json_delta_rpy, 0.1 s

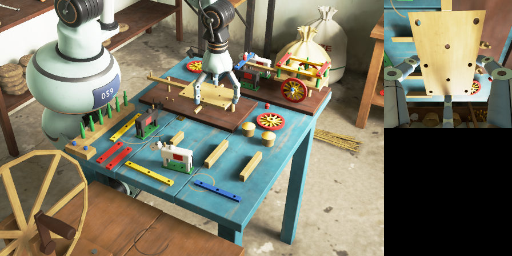R 476 1 121, 0 0 -100, 51 86 0, 113, tips 0 -67 147, 58 32 147, -53 31 148. Base. Camera 1020 -1065 849, -41 70 -58, 86 51 -1

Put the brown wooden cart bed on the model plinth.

{"arm": {"position": {"x": 0.7, "y": 11.7, "z": -0.1}, "grip": 0.69}}
